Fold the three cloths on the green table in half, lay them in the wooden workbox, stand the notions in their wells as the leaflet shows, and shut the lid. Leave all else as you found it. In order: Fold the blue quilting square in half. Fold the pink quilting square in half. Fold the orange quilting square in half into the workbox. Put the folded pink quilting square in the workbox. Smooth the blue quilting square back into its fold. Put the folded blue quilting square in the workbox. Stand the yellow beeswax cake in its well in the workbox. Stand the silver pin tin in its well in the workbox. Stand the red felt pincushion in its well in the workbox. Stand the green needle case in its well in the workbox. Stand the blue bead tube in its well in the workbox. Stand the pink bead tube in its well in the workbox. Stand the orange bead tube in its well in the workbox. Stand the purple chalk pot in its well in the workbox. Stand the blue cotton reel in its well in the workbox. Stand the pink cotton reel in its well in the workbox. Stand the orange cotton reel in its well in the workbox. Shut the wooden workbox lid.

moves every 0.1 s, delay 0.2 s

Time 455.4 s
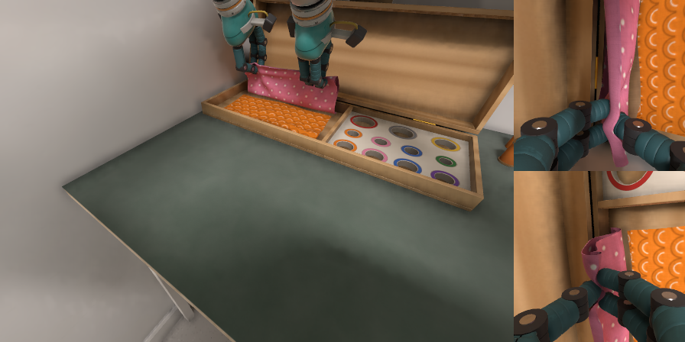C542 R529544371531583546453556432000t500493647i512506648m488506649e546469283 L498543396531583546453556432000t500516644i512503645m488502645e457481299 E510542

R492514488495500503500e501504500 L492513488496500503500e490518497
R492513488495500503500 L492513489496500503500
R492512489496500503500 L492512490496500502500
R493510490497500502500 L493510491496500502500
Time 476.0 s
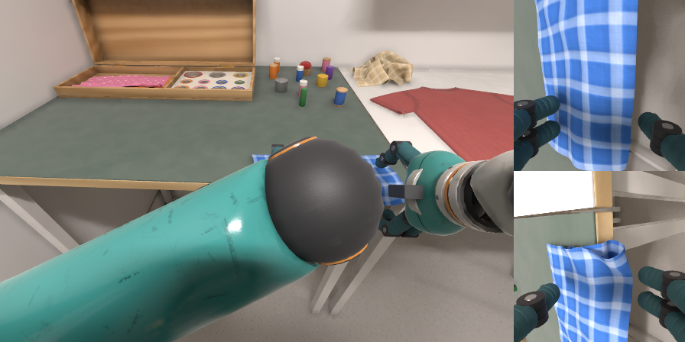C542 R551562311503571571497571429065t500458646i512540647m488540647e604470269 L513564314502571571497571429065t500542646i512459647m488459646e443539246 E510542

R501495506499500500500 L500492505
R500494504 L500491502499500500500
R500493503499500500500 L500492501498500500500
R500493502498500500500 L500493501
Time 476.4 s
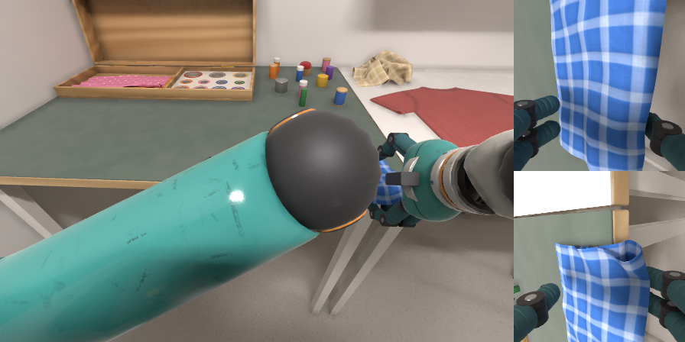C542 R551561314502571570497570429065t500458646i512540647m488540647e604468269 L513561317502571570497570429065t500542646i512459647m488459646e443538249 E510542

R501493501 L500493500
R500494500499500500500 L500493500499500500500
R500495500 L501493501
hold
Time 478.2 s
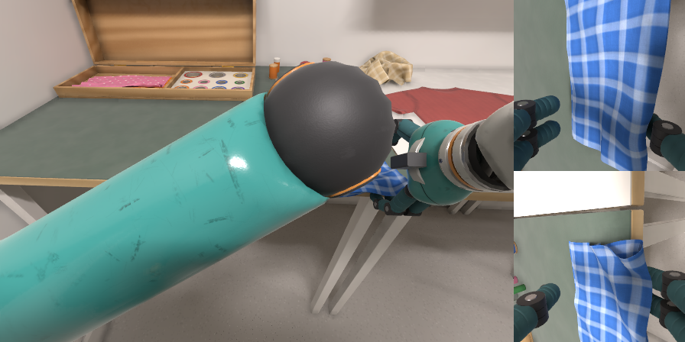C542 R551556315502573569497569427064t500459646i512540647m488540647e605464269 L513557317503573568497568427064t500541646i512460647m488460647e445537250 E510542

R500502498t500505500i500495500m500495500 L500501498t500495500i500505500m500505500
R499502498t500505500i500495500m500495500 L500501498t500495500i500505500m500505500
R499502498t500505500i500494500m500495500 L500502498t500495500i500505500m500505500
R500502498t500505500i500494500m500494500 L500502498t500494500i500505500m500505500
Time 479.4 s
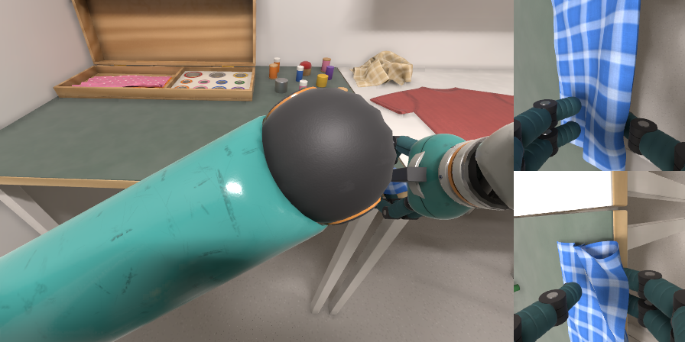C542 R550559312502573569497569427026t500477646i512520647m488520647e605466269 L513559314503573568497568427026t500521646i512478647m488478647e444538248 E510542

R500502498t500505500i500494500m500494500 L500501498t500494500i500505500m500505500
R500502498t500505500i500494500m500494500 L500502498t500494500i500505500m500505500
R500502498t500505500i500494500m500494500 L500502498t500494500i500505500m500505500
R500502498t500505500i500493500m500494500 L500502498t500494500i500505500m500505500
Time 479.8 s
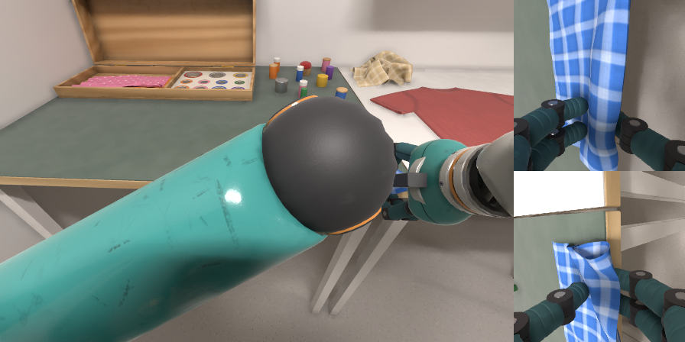C542 R550560311502573568497568427013t500483646i512513647m488513647e605467269 L512560313502573568497568427013t500513646i512483647m488483647e444538247 E510542

R500501498t500505500i500493499m500494499 L500501498t500494500i500505500m500505500
R500501498t500505500i500493499m500494499 L500502498t500494500i500506500m500505500
R500502498t500506500i500494500m500494500 L500502498t500494500i500506500m500506500
R500502498t500506500i500496500m500495500 L500502497t500495499i500507499m500506499
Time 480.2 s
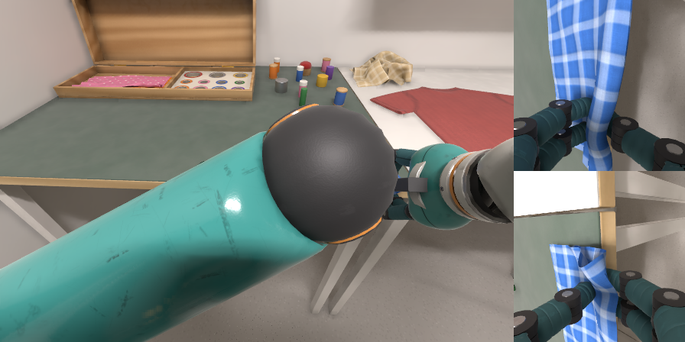C542 R550561310502573568497569427000t500489646i512506647m488507647e605468269 L513560312502573568497568427001t500507646i512488647m488489647e444539247 E510542

R500502498t500503499i500498499m500497499 L500502497i500504498m500503499
R500502498t500507497i500493497m500494497 L500503497t500491496i500508497m500507497
Rt500511495i500491496m500491496 Lt500488494i500510496m500509496
Rt500513494i500489495m500490495 Lt500486493i500512495m500511495
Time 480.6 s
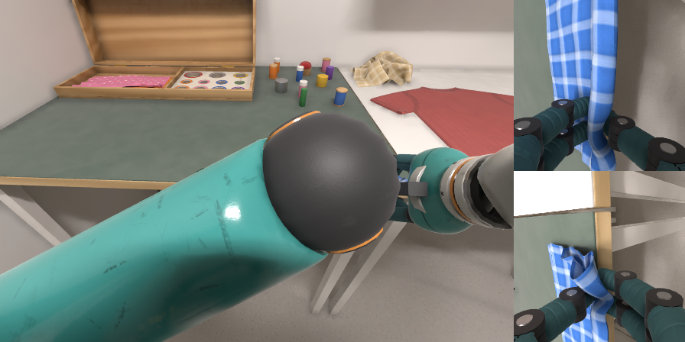C542 R550561309502573569497569427000t500491647i512504648m488505648e605469269 L513561311503573568497569427001t500506648i512488649m488489648e443539246 E510542

hold
hold
Rm500490496
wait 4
R500495500499500500500 L500497499
R500490501498500500500 L499492499498500500500
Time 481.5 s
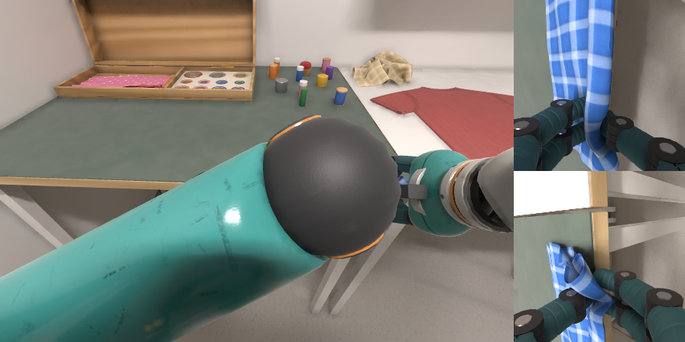C542 R550562309502573569497569427000t500491647i512503648m488504648e605469269 L513561311503573569497569427000t500505647i512488648m488488648e443539246 E510542

R501487503 L499489500e502497507
R501487505499500500500 L499488502498500500500
R501487507498500500500 L499487506497500500500
R501486509497500500500 L500485509497499500500
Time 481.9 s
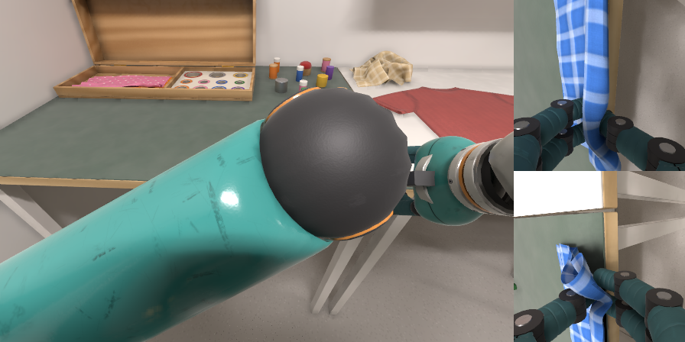C542 R551558310502574567497567426000t500491647i512503648m488504648e606466269 L512558311503574567497567426000t500504647i512489648m488489647e444538247 E510542

R502485510497500500500 L500486511497499501500
R502485512497500500500 L500486512497500501500
R501485513497500500500 L500485513497500500500
R501484514497500500500 L500483513497500500500
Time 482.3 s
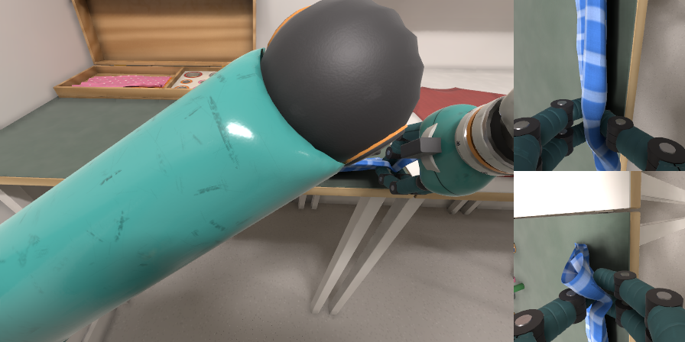C542 R551552313502577564497564423000t500491647i512503648m488504648e606459269 L512552315502577564497564423000t500504647i512489648m488489647e447537251 E510542

R501483514497501500500e496478501 L499483514497500500500
R501482515497501500500e495478501 L499482515
R501482516497500500500e496480500 L500482516498500500500
R501482516e496482500 L500483517497500500500
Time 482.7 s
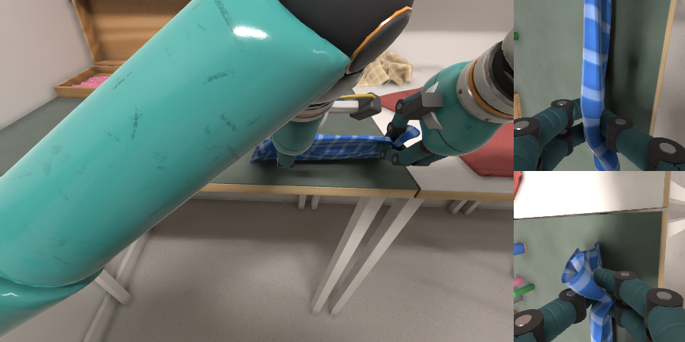C542 R551545319502579561497561421000t500491647i512503648m488504648e605451269 L512544320502580561497561421000t500504647i512489648m488489647e450534257 E510542

R501481517498500500500 L500481517
R501481517497500500500 L499480517498500500500
R499481517497500500500 L498481518498500501500
R497484515498501500500 L497484518497500501500
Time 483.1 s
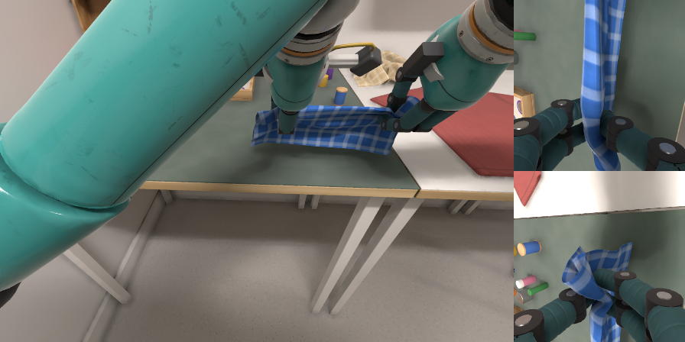C542 R551536326502581558497558419000t500491647i512503648m488504648e603442269 L512536327503581558497558419000t500504647i512489648m488489647e453529263 E510542

R492488514498505500500 L492487520498504500500
R486491512498508500500 L488490522499508500500
R482492511499509500500 L485493523499509500500
R482493511499510501500 L485494522499509500500
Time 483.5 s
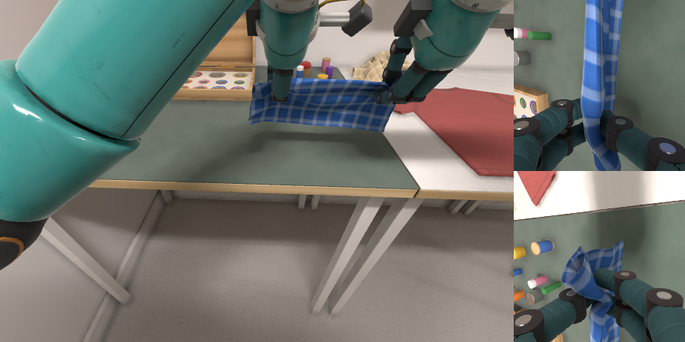C542 R548530333504583555493555417000t500491647i512503648m488504648e599436270 L510530336504583555493555417000t500504647i512489648m488489647e455524270 E510542

R483494510499509501500 L486494522499509500500
R483494510500509500500 L486494522499509501500
R482494510500509500500 L487494521499509501500
R482494510499509500500 L487494521499509500500
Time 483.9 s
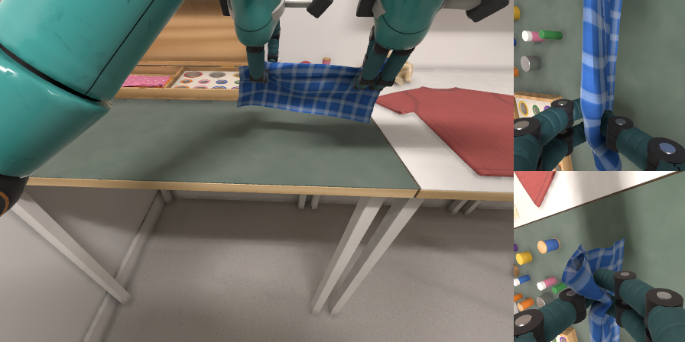C542 R541527337511584552482554418000t500491647i512503648m488504648e589436275 L504527345511584553482554418000t500504647i512489648m488489647e449521275 E510542

R483494510499508501500 L487495520499509500500
R484494509499508501500 L487495520499508500500
R485495509499508500500 L487495519499508500500
R485495508500507500500 L488495518499508500500
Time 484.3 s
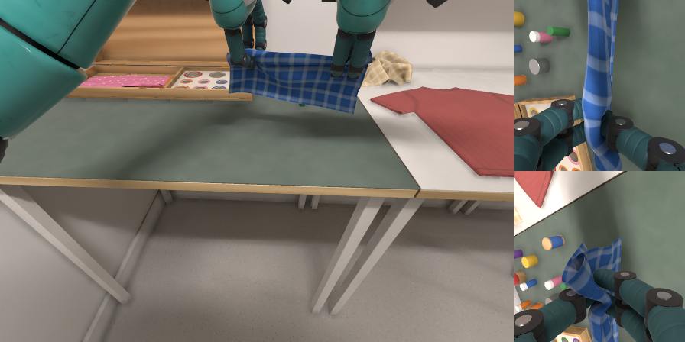C542 R534525341517585550471552420000t500491647i512503648m488504648e580437278 L499525354517585550471553420000t500504647i512489648m488489647e444517280 E510542

R486495508500507500500e479501504 L489495517499507500500
R487496508499507500500e480501504 L490495516499506500500
R488496508499506500500e481502504 L490495515500506500500
R488497507499506501500 L490497514499506500500
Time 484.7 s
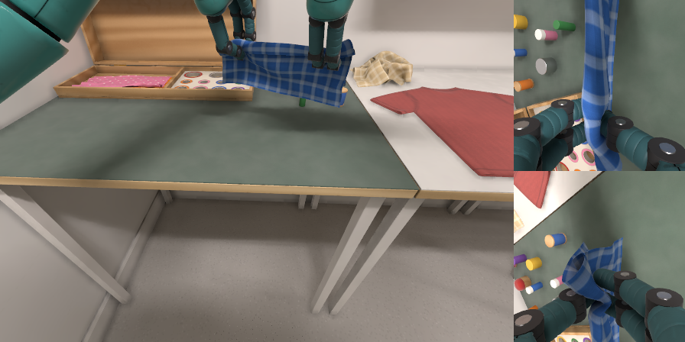C542 R528523345523586547462552423000t500491647i512503648m488504648e571438281 L494523361522586546462551423000t500504647i512489648m488489647e440512284 E510542

R489493507500506500500 L491495514500506500500
R491497505500505500500 L492497512500505500500
R492499504500504500500 L493498511499504500500
R493497505500504500500 L494496510499504500500
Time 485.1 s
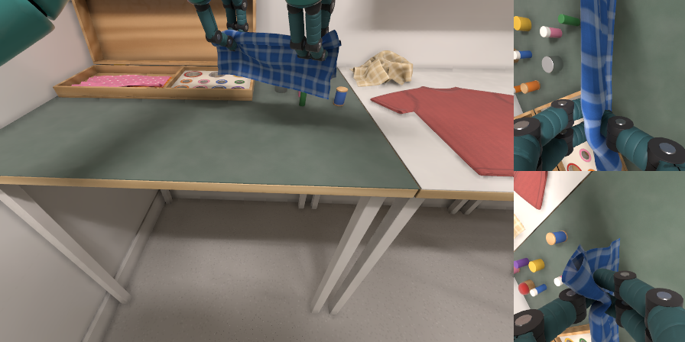C542 R523521347526586543455550426000t500491647i512503648m488504648e563439282 L490521367526586543455551426000t500504647i512489648m488489647e438508287 E510542

R495498503 L496498506
R498500501500501500500 L498500502
hold
hold
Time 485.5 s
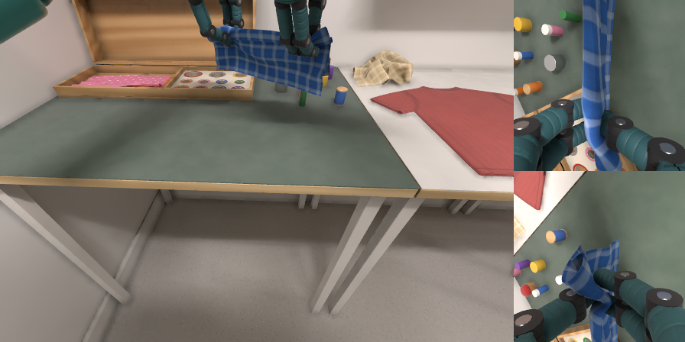C542 R520520349528586542452550428000t500491647i512503648m488504648e559440283 L488520370528587541452550428000t500504647i512489648m488489647e437504290 E510542

hold
hold
hold
hold
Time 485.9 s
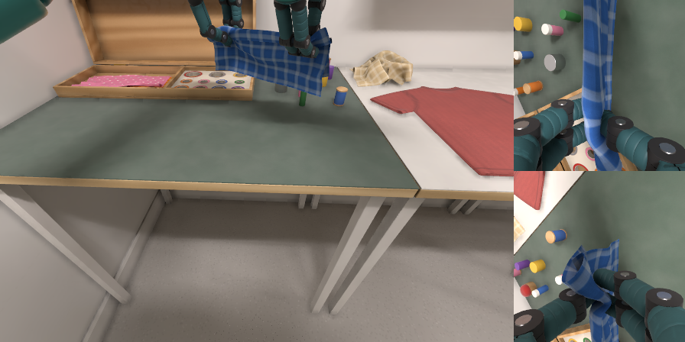C542 R520520349528586542452550428000t500491647i512503648m488504648e559441283 L488520370528587541452550428000t500504647i512489648m488489647e437505290 E510542

B502500502
B509502511
R501500500 B520504524
B532507538
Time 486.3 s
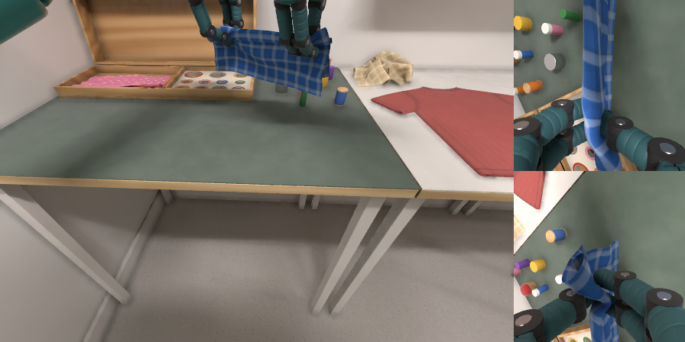C542 R520520349528586542452550428000t500491647i512503648m488504648e559441283 L487520371528586542452550428000t500504647i512489648m488489647e437505290 E510542

B542509551
B551511561
B557513568
B560515573
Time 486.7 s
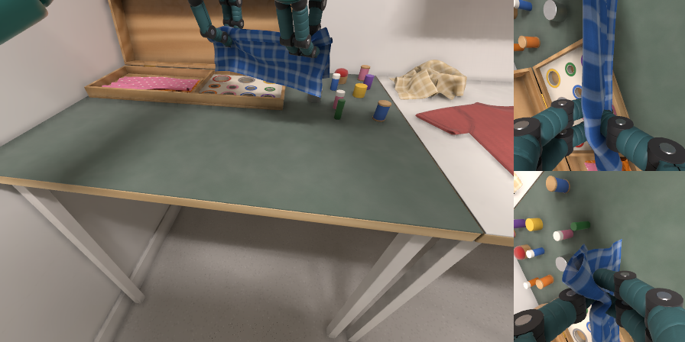C542 R515523352527586542453550428000t500491647i512503648m488504648e557443283 L483523374528586542453550427000t500504647i512489648m488489647e435507291 E510542

B561515575
B560515573
B556514568
B550512561
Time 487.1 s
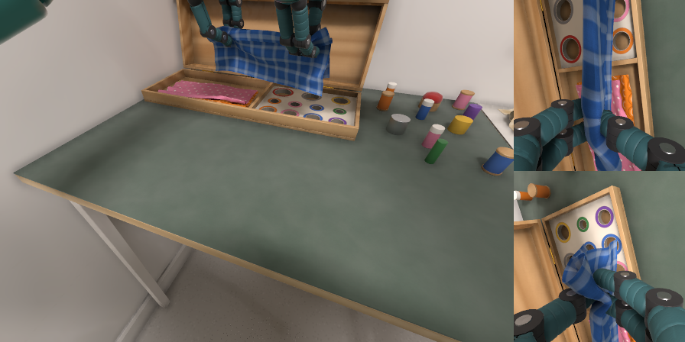C542 R517524352527586542454550427000t500491647i512503648m488504648e560444282 L484524373527587542454550427000t500504647i512489648m488489647e438508289 E510542

B542510552
B533507541
B522504527
B510502512
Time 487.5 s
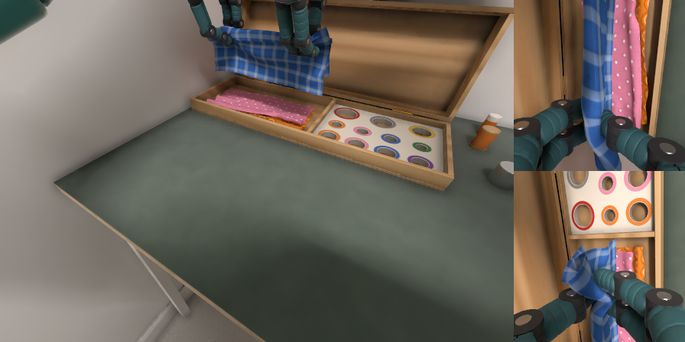C542 R517524351528587542452550428000t500491647i512503648m488504648e557444281 L484524372528587541452550428000t500504647i512489648m488489647e435509290 E510542

hold
hold
hold
hold
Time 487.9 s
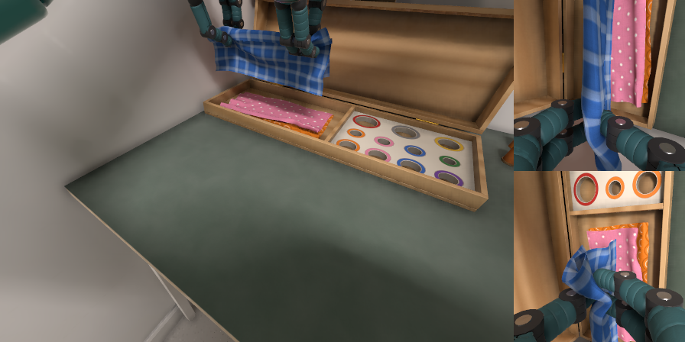C542 R516523348529586541451550429000t500491647i512503648m488504648e554443282 L484522370529587541451550429000t500504647i512489648m488489647e432507290 E510542

hold
hold
hold
R500500500 L500500500
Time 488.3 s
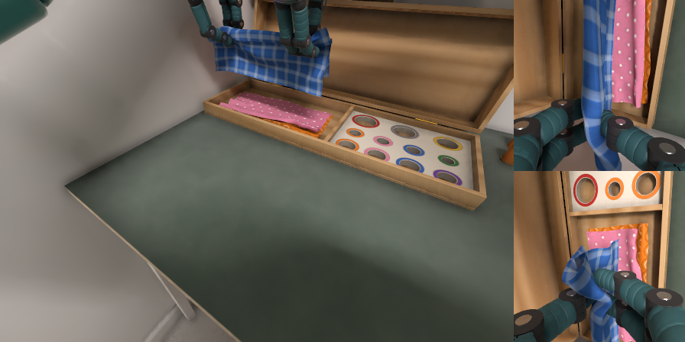C542 R516523349528586541451550429000t500491647i512503648m488504648e554443282 L484523371529587541451550428000t500504647i512489648m488489647e432507290 E510542

hold
hold
hold
hold
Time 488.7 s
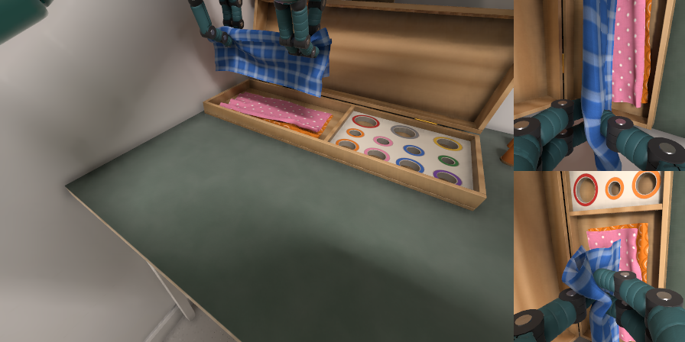C542 R516523349528586541451550429000t500491647i512503648m488504648e554443282 L484523371529587541451550428000t500504647i512489648m488489647e432507291 E510542

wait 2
R502501502 L501501503
R504502505501500499500 L503502506501500499500
R505503507502500499500 L505504508502500499500
R506504508502500499500 L506504509502500499500
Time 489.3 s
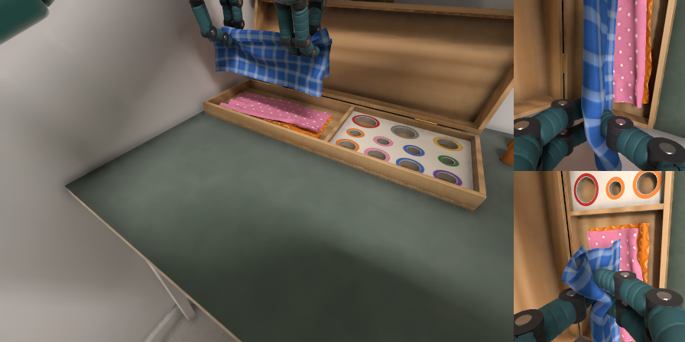C542 R517523350529586542451550429000t500491647i512503648m488504648e554443282 L485523372529586541451550429000t500504647i512489648m488489647e433507291 E510542

R507504508502500498500 L506504509502500499500
R507505509 L506504510502500499500
R506505510502500499500 L506505511502500498500
R507505510503500499500 L506505512503500498500
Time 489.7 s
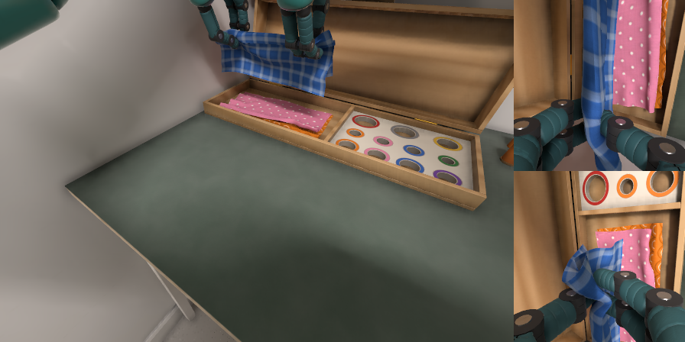C542 R519525353530584544452554430000t500491647i512503648m488504648e554445283 L487525375530585544452553430000t500504647i512489648m488489647e435506291 E510542

R507505510503500498500 L507505512503500499500
R508505511502500498500 L507505512503500499500
R509506512502500498500 L508505514503500498500
R509506513503500498500 L508507515503500498500
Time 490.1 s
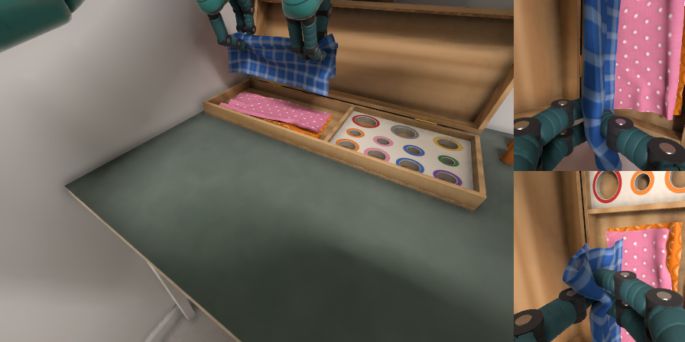C542 R522527358532582547454557432000t500491647i512503648m488504648e553448283 L491527380532583546453556432000t500504647i512489648m488489647e437505292 E510542

R509506513503500498500 L508507515503500498500
R510507513503500498500 L508507515503500498500
R510509513503500498500 L508508514503500498500
R509510512503500498500 L507511513503500498500
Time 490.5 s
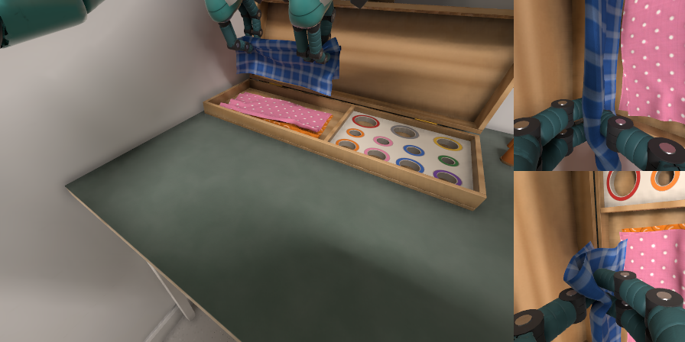C542 R526529363534580550455560434000t500491647i512503648m488504648e552452284 L494529387534580550455560434000t500504647i512489648m488489647e441503293 E510542

R509512512503500498500 L507512513503499498500
R509514512503500498500 L507514513503499498500
R509515512503500498500 L507515512504500498500
R508515511503500498500 L507515511504500498500
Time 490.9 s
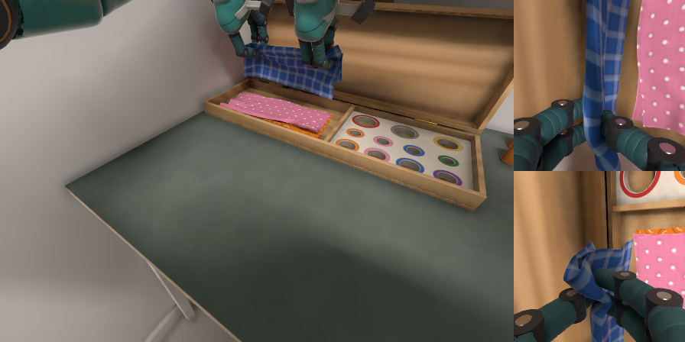C542 R529534369536576553457564437000t500491647i512503648m488504648e551457284 L498534392537577553457564437000t500504647i512489648m488489647e445500294 E510542

R506516508 L504516509
R504516505 L502516506
R501517500 L499516500499500501500
R498516495499500501500e496507499 L496516495498500502500
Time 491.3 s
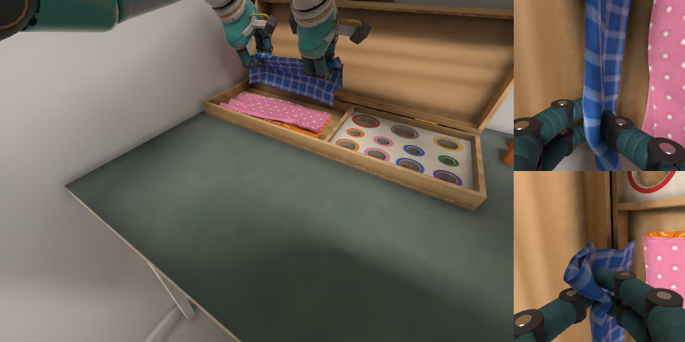C542 R532540373538574555458567439000t500491647i512503648m488504648e548465284 L501541396538574556458567439000t500504647i512489648m488489647e449498295 E510542

R495515491497500502500e498503500 L493515492497500502500
R494513490496500503500 L492514490496500502500
R493514489495500503500 L491514489496500503500
R494511489496500503500 L491511490496500503500
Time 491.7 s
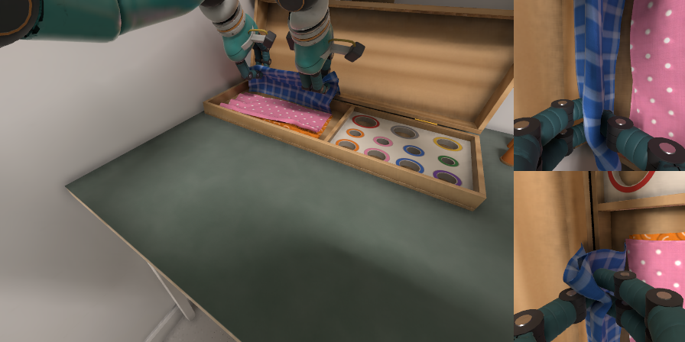C542 R530547371536576553457565437000t500491647i512503648m488504648e546469283 L499547394537576553457564437000t500504647i512489648m488489647e450499294 E510542

R493511488496500503500 L491511489495500503500
R493510489495501503500 L492509490495500503500
R494509490495501503500 L491509490495499504500
R494509490495500503500 L491509490495499504500
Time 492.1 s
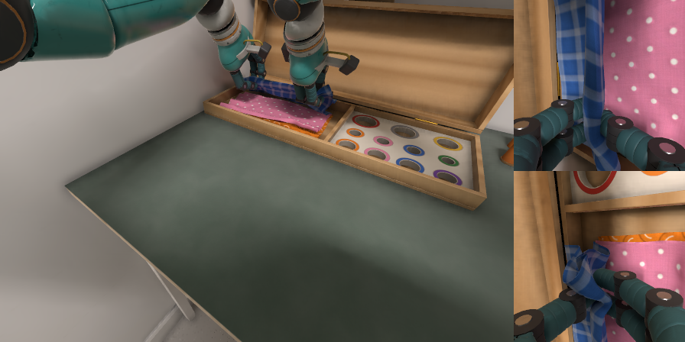C542 R527552366533581549455559433000t500491647i512503648m488504648e547470283 L496552389533581548454559433000t500504647i512489648m488489647e447502293 E510542

R494508490495500503500 L492507491496500503500
R495506490496500503500 L493506491496500502500
R495505491496500503500 L493505491496500502500
R495505491496500503500 L493505492496500503500
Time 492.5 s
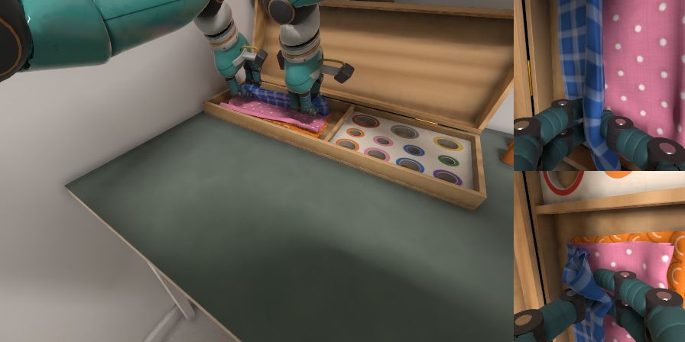C542 R524555362530585543452552429000t500491647i512503648m488504648e547471283 L493555385529585543452552430000t500504647i512489648m488489647e446504292 E510542

R495504492497500502500 L493504493497500503500
R496503493497501502500 L494503494497500502500
hold
hold
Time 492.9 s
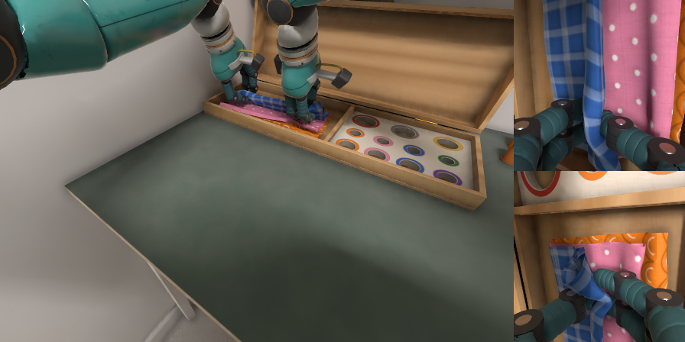C542 R522557358526588539451547427000t500491647i512503648m488504648e548471283 L491557382527588539450547427000t500504647i512489648m488489647e445506291 E510542

R500501499 L498500500
hold
Ri500490496m500491496 Lt500489494i500511496
R500499499t500506496i500497497m500497497 L498499499t500496496i500506497m500505497
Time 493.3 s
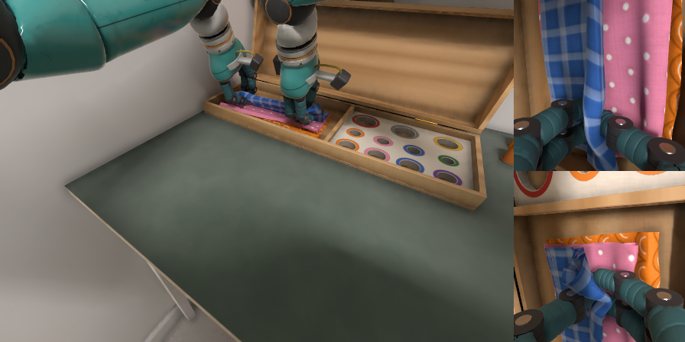C542 R522557358526589538450546427000t500491647i512503648m488504648e548472283 L491558381526589538450546427000t500504647i512489648m488489647e444506291 E510542

R500499498t500494499i500510499m500509499 L498498498t500509499i500496499m500496499
R499498497t500486499i500517499m500517499 L497498498t500518499i500489499m500489500
R498497497t500484500i500519500m500518500 L498497497t500519500i500487500m500487501
R497496497t500490500i500513500 L499496496t500512500i500491500m500491500
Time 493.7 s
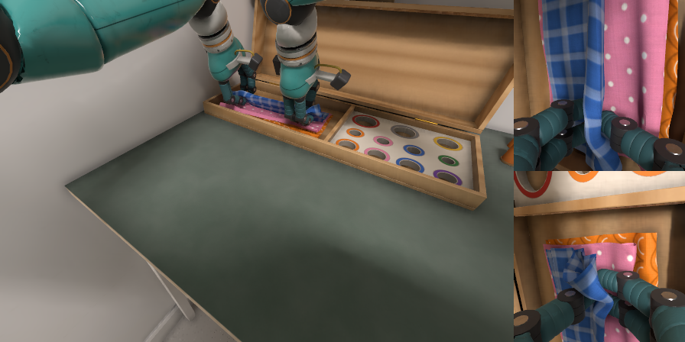C542 R522557357526589537450546427001t500489645i512507646m488507647e548471283 L490557381526589538450546427003t500508645i512488647m488488646e444507291 E510542

R497496496i500506500m500506500 L498496496m500496500
R497496496 L497497496
R496497496 L497497495
R496497495 L497496494
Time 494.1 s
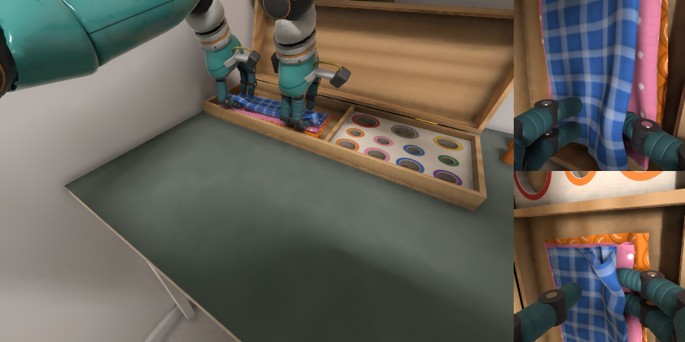C542 R521556356526589538450546427029t500476645i512522647m488523647e549470284 L489556379526589538450546427029t500524645i512478647m488478647e442508290 E510542

R496496494 L497495494
R496495494 L497496494
R495496493e500491500 L496496493
R495496493 L495496493
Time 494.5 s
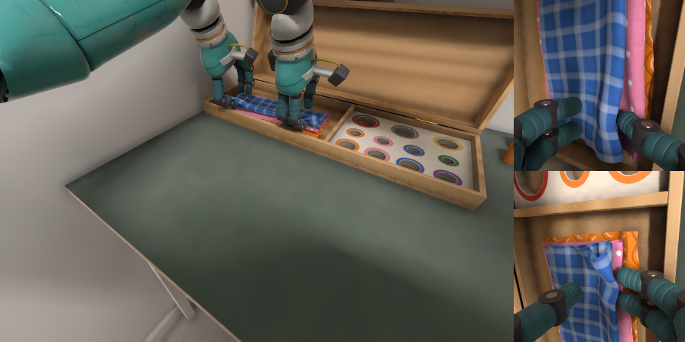C542 R519554353526589538450546427029t500476645i512522647m488523647e550468284 L488554377526589538450546427029t500524645i512477647m488477647e439511288 E510542

R495496493 L495496492
R496495493 L496495492
R496494493 L496494493
R496492494 L497492495
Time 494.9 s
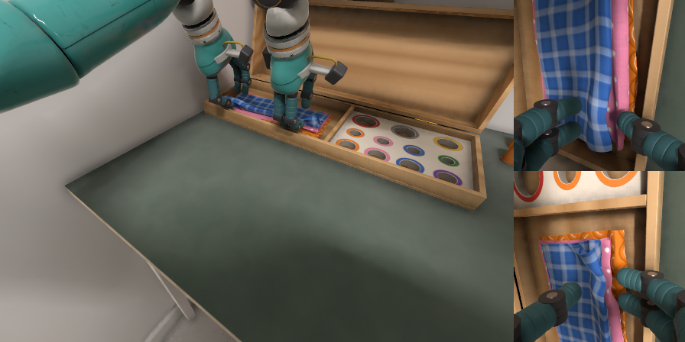C542 R517552350526589538450546427029t500476645i512522647m488523647e550465284 L486552373526589538450546427029t500524645i512477647m488477647e436513286 E510542

R496491496 L498491496
R498488497 L499489496
R499487498 L500487497
R499488499 L500487498
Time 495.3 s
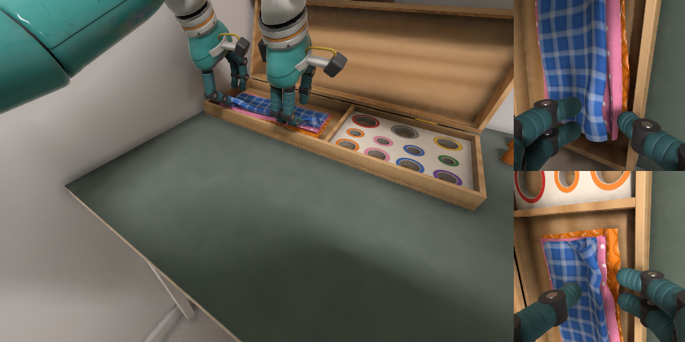C542 R515549348526589538450546427029t500476645i512522647m488523647e551461284 L484548371526589538450546427029t500524645i512477647m488477647e434515285 E510542

R499490499 L501489499
R500494500 L501494500
hold
hold
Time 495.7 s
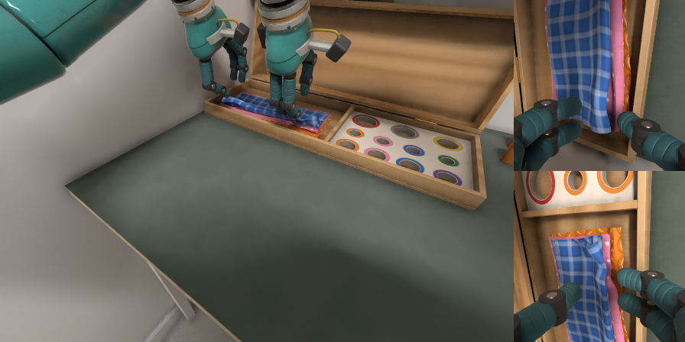C542 R515544348526589538450546427029t500476645i512522647m488523647e552458284 L485544370526589538450546427029t500524645i512477647m488477647e434514286 E510542

R500500500
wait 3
R500500499
hold
hold
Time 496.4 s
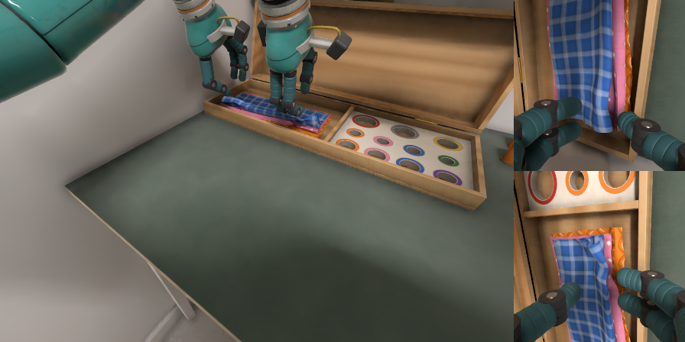C542 R515544348526589537450546427029t500476645i512522647m488523647e552458284 L485543370526589538450546427029t500524645i512477647m488477647e434514286 E510542

hold
R503500503
R506501505
R507501506
R508501506499500501500
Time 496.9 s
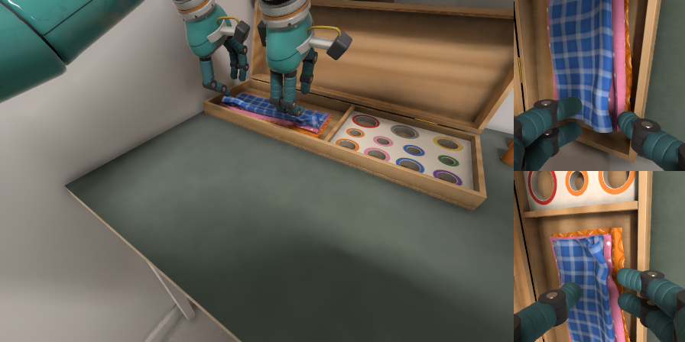C542 R515543348526589537450546427029t500476645i512522647m488523647e552457284 L485543370526589538450546427029t500524645i512477647m488477647e434514286 E510542

R509501507
R509501508
R509502508
R510502508
